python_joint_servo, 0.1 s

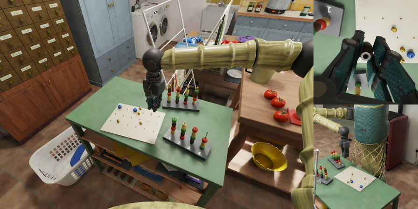R joints 106 29 77 110 101 80 -69, 663 13 189, 1 0 -100, 55 84 1, 17. Torso joints 627. Base. Head 0 43. Camera 134 0 681, 74 0 -68, 0 -100 0
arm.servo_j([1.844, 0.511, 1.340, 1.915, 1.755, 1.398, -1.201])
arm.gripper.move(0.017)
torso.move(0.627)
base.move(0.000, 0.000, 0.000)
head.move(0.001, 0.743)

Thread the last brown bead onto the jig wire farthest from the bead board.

arm.servo_j([1.872, 0.608, 1.330, 2.003, 1.773, 1.415, -1.214])
arm.gripper.move(0.013)
